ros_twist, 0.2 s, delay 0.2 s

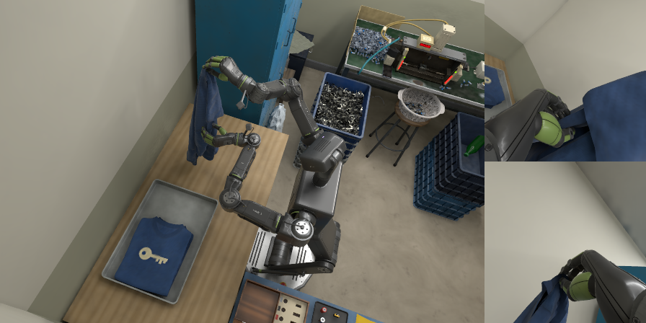R 588 -156 1590, 93 -14 -34, 34 -5 94, 0, tips 17 49 120, 24 59 126, 4 53 124, -12 50 122, -28 52 109. L 569 -103 1293, 91 -42 1, -42 -91 0, 22, tips 15 -28 125, 21 -65 125, 4 -65 125, -12 -66 122, -27 -66 109. Base. Camera 237 773 2490, 9 -53 -84, -95 -30 9

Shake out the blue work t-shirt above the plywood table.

right_twist: {linear: {x: 0.000, y: 0.000, z: 0.000}, angular: {x: 0.00, y: 0.00, z: 0.00}}
right_gripper: {position: 0.000}
right_thumb: {thumb_x: 0.000, thumb_y: 0.000, thumb_z: 0.000}
right_index: {index_x: 0.000, index_y: 0.000, index_z: 0.000}
right_middle: {middle_x: 0.000, middle_y: 0.000, middle_z: 0.000}
right_ring: {ring_x: 0.000, ring_y: 0.000, ring_z: 0.000}
right_little: {little_x: 0.000, little_y: 0.000, little_z: 0.000}
left_twist: {linear: {x: 0.006, y: -0.001, z: 0.000}, angular: {x: 0.00, y: 0.00, z: 0.00}}
left_gripper: {position: 0.007}
left_thumb: {thumb_x: -0.002, thumb_y: -0.014, thumb_z: 0.000}
left_index: {index_x: 0.000, index_y: 0.020, index_z: 0.000}
left_middle: {middle_x: 0.000, middle_y: 0.015, middle_z: 0.000}
left_ring: {ring_x: 0.000, ring_y: 0.015, ring_z: 0.000}
left_little: {little_x: 0.000, little_y: 0.013, little_z: 0.000}
cmd_vel: {linear: {x: 0.000, y: 0.000}, angular: {z: 0.00}}
